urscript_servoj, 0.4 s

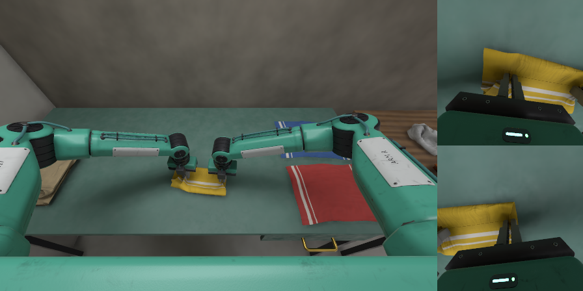R joints 75 17 -109 94 72 -68 88, 511 -16 818, 1 0 -100, -10 -100 0, 6. L joints 74 34 -108 98 72 -66 65, 531 145 816, 0 0 -100, -10 -99 0, 7. Torso joints 717. Base. Head 0 50. Camera 130 0 1504, 64 0 -77, 0 -100 0
servoj([1.3057, 0.3036, -1.9011, 1.6378, 1.2585, -1.1932, 1.5385]) # right
rq_move(242) # right
servoj([1.2986, 0.5882, -1.8837, 1.7172, 1.2503, -1.1548, 1.1301]) # left
rq_move(238) # left
set_torso([0.717])
set_base([0.000, 0.000, 0.0000])
set_head([-0.0012, 0.8728])

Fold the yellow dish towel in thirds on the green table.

servoj([1.3296, 0.3045, -1.9069, 1.6454, 1.2807, -1.1936, 1.5373]) # right
rq_move(238) # right
servoj([1.3118, 0.5932, -1.8758, 1.7273, 1.2592, -1.1678, 1.1287]) # left
rq_move(251) # left
set_base([0.000, 0.000, -0.0002])
set_head([-0.0012, 0.8745])
